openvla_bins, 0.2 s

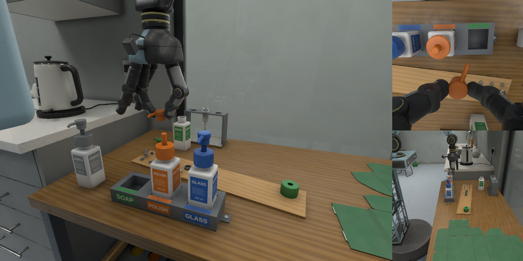R -87 -52 479, -1 94 33, -91 -14 39, 21, tips 0 -23 175, 30 101 175, 0 21 177, -30 94 176. Base. Camera 339, 0 -95 -32

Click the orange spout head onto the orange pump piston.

134 138 102 127 81 112 10 128 128 128 128 128 128 128 128 128 128 128 128 128 128 128
